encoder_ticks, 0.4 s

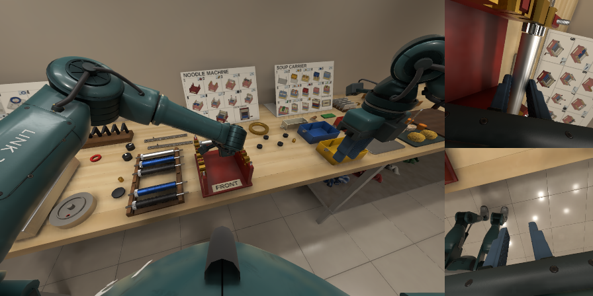R joints 92 69 -71 117 -79 108 34, 377 -309 224, -1 1 -100, 26 -96 -1, 32. L joints 104 1 -124 87 -125 72 27, 584 12 100, 74 21 -64, 62 17 77, 24. Torso joints 431. Base. Head 0 42. Camera 114 0 485, 74 0 -67, 0 -100 0
3091,2837,1240,3375,1145,3277,2435,32,3229,2055,634,3040,621,2866,2351,24,431,0,0,2048,2048,2526

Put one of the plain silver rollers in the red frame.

3091,2837,1241,3375,1145,3277,2435,32,3226,2053,633,3040,615,2867,2358,0,431,0,0,2048,2047,2526
